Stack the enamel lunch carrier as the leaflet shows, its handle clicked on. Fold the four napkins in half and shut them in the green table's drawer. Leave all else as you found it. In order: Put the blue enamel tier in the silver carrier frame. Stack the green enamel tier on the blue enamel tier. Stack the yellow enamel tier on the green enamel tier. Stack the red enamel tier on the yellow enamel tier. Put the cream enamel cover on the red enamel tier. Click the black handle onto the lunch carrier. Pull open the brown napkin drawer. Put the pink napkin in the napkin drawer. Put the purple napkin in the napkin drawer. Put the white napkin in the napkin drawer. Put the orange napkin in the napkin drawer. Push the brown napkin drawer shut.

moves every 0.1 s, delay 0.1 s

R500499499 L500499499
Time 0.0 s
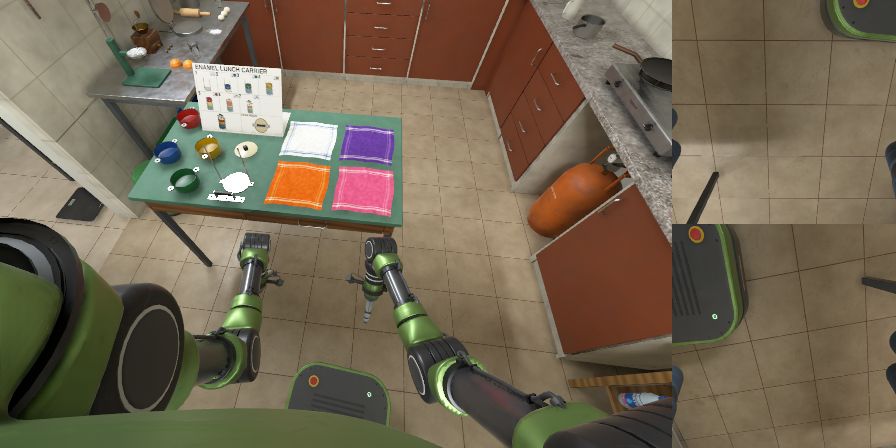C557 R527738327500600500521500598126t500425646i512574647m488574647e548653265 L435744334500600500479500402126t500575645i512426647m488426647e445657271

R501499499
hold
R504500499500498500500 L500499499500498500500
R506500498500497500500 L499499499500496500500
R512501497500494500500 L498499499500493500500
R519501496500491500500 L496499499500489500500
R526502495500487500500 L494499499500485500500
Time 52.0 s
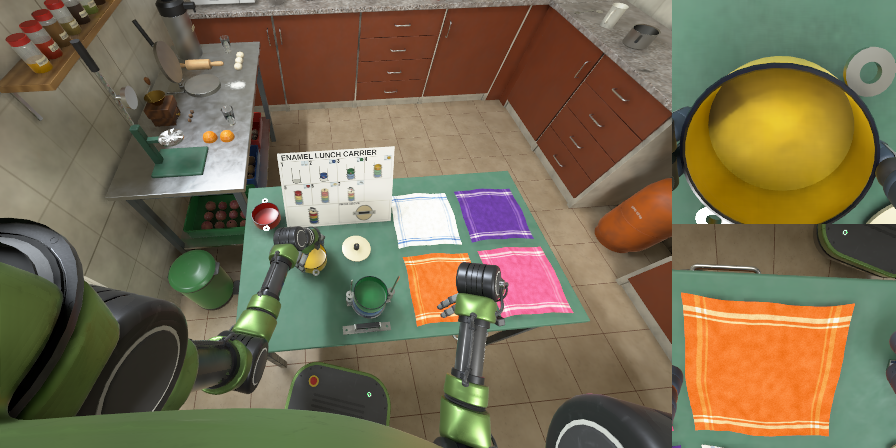C558 R594696304500600499402500478126t500425646i512574647m488574647e554654218 L480732360500600500561500579102t500559646i512440647m488439647e452654264

L500485499
L500478499500502500500
L501470498500503500500
L502466497500506500500
L506462494500509500500
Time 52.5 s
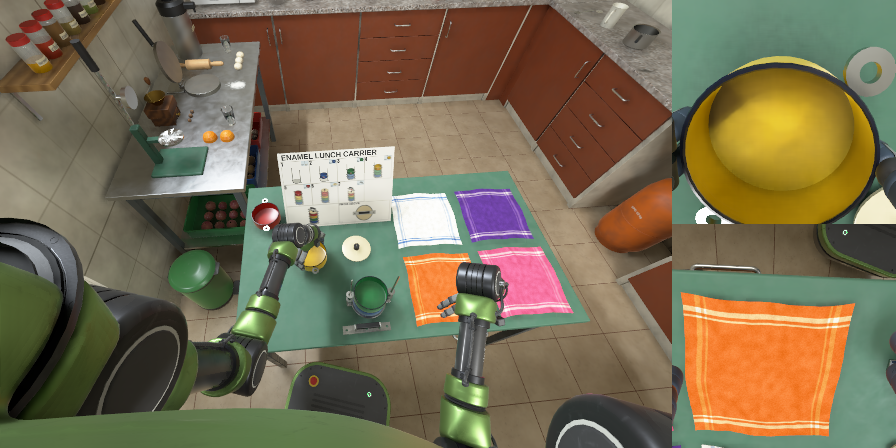C558 R594696304500600499402500478126t500425646i512574647m488574647e554654218 L480725360500600500563500578102t500559646i512440647m488439647e452655262

L509461491500513500500
L513460488500517500500
L515459486500520500500
L517459484500522500500
L517459484500522500500
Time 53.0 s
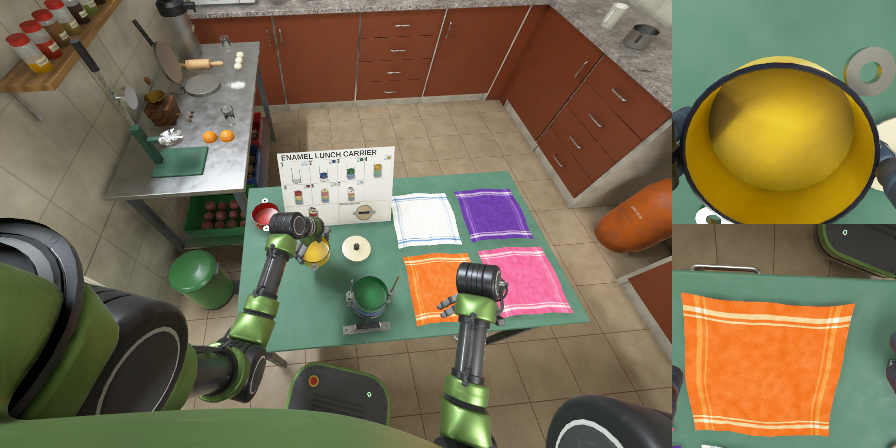C558 R594696304500600499402500478126t500425646i512574647m488574647e554654218 L484709356500600500578500562102t500559646i512440647m488439647e451655260

L518459484499522500500
L518459484499522500500
L517458484499522500500
L517459484500522499500
L518459484500522499500
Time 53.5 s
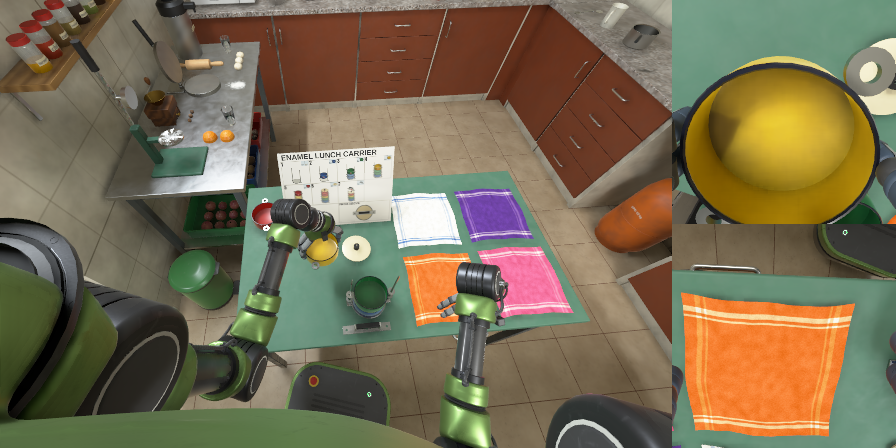C558 R594696304500600499402500478126t500425646i512574647m488574647e554654218 L492692349499600500594501535102t500559646i512440647m488439647e452655262

L519461483500522500500
L521466482499522500500
L524472481499522500500
L527480480499522500500
L529485478499522500500
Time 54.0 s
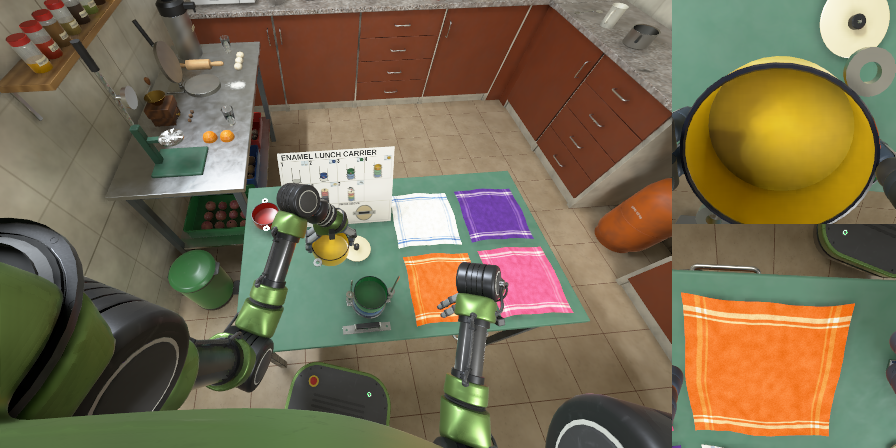C558 R594696304500600499402500478126t500425646i512574647m488574647e554654218 L501678342500600500600500503102t500559646i512440647m488439647e455654267

L531489477500522500500
L532490476500522499500
L532492476500522499500
L531493477499521500500
L531494477499521500500
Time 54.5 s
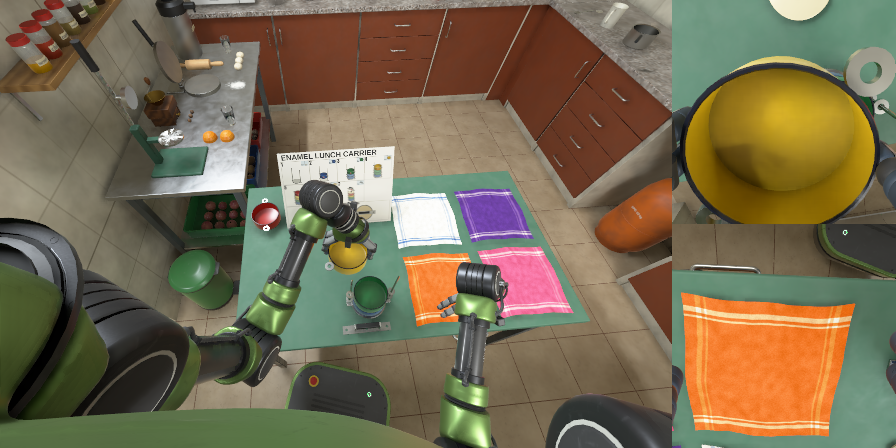C558 R594696304500600499402500478126t500425646i512574647m488574647e554654218 L513673333500600501596500472102t500559646i512440647m488439647e459653269

L530496478499520500500
L529498478500520500500
L527500479500519499500
L523502481500517499500
L519504484500516499500
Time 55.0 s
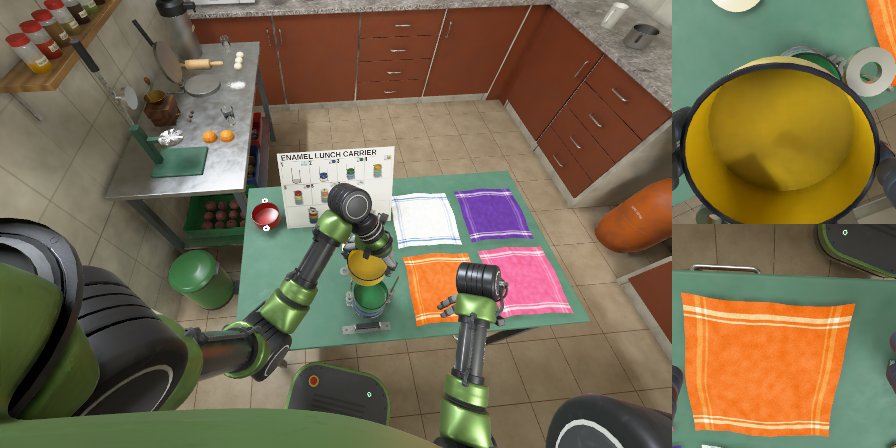C558 R594696304500600499402500478126t500425646i512574647m488574647e554654218 L526673324500600500584500445102t500559646i512440647m488439647e463652271

L513507489500514500500
L508510493500513500500
L503512496499511500500
L501514497499510500500
L500515498500507500500
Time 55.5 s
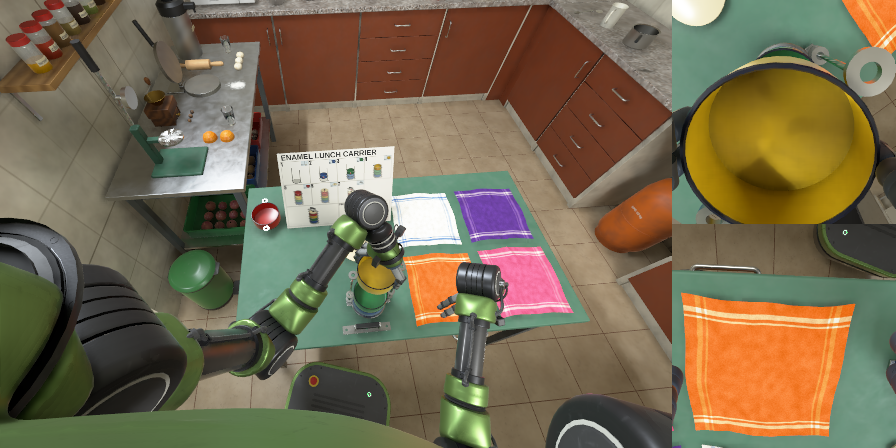C558 R594696304500600499402500478126t500425646i512574647m488574647e554654218 L530676321500600500572500430102t500559646i512440647m488439647e465652272

L499516498500505500500
L499516499500503500500
L499515499
L499511499
L499507499501501500500
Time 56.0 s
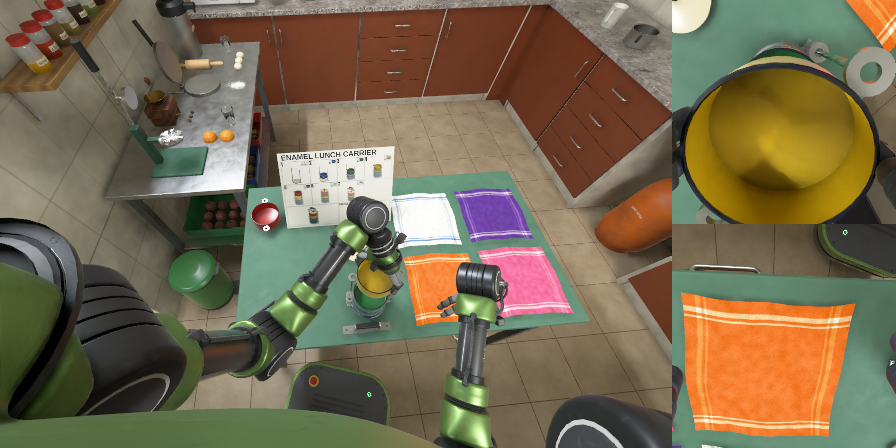C558 R594696304500600499402500478126t500425646i512574647m488574647e554654218 L531683320500600500567500426102t500558646i512440647m488439647e464652271

L500503499
hold
hold
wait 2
L498500499
L498502499
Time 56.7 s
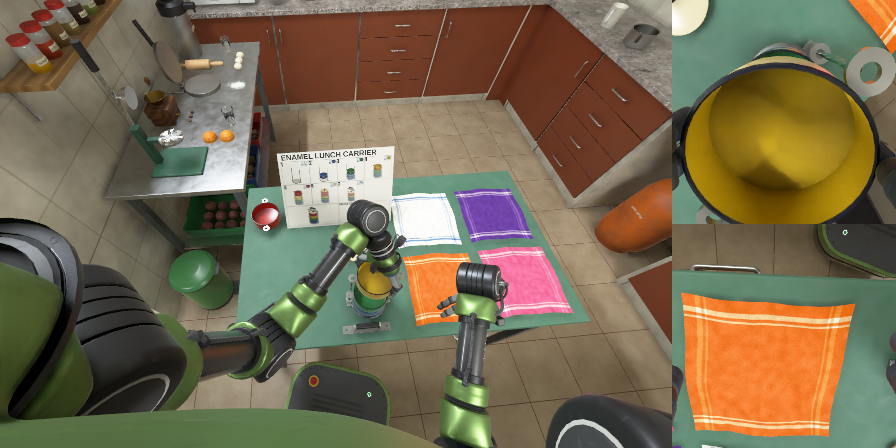C558 R594696304500600499402500478126t500425646i512574647m488574647e554654218 L531685320500600500566501425102t500559646i512440647m488439647e464652271

L498505499
L498508499
L499511499
L499513499
L499516499
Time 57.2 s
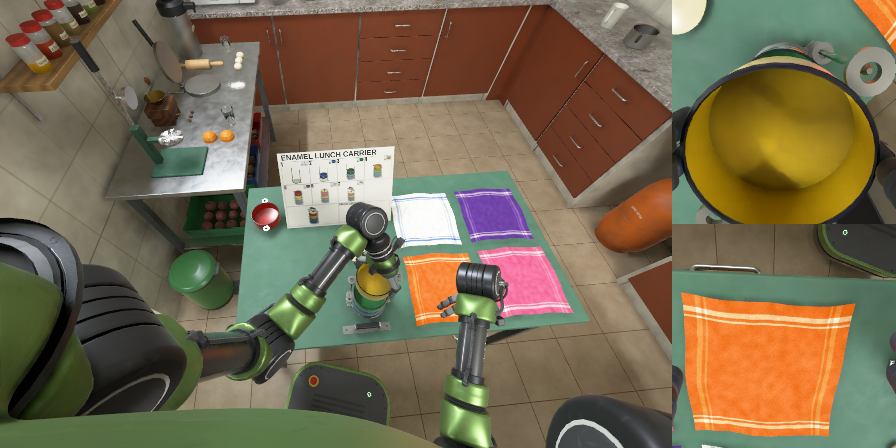C558 R594696304500600499402500478126t500425646i512574647m488574647e554654218 L530689320500600500566501425102t500558646i512440647m488439647e464653270

L499521499
L499526499
L499530499
L499531499
L499528499
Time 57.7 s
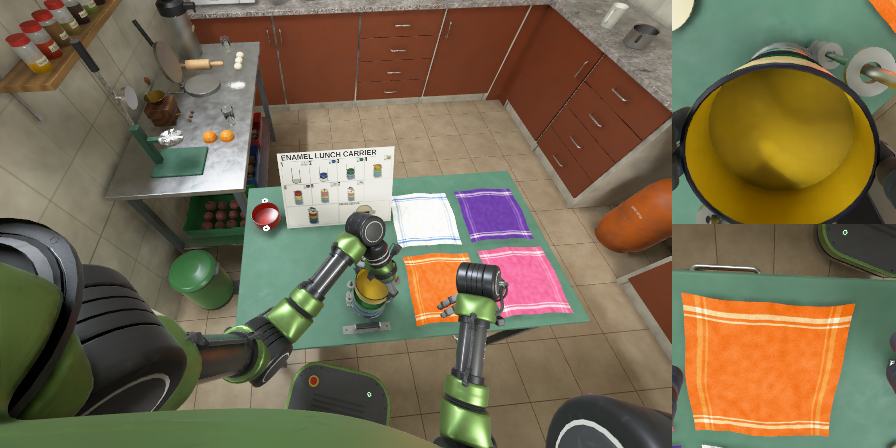C558 R594696304500600499402500478126t500425646i512574647m488574647e554654218 L530700320499600500566500425102t500558646i512440647m488439647e462653269

L499523499
L499517499
L500513499
L500511499
L500509499
